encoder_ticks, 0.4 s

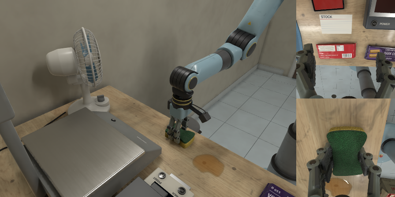R joints 21 12 67 11 -89 85, 484 -342 20, 0 0 -100, -100 0 0, 44. L joints 49 0 53 0 -103 0, 616 241 196, 0 0 -100, 0 -100 0, 104. Torso joints 645. Camera 952 -29 536, -59 -59 -54, -70 72 -2
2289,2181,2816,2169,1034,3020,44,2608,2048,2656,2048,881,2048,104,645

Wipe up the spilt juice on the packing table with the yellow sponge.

2300,2134,2869,2126,972,3044,43,2609,2049,2654,2048,882,2048,104,645
